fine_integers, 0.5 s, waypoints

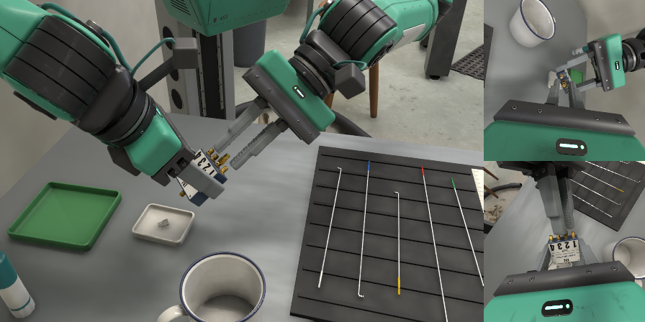R 535 -397 110, 10 57 -82, 98 -17 0, 54. L 548 -361 134, -14 -81 -57, -62 -37 69, 18. Camera 881 -590 447, -62 46 -63, 61 80 -2
53487,-39683,11006,-20502,-17206,-6505,5409,54828,-36061,13383,20301,-8031,2330,1810

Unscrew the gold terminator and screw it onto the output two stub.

53484,-39672,11029,-20499,-17206,-6508,4419,54879,-36013,13373,21730,3696,-3891,1810
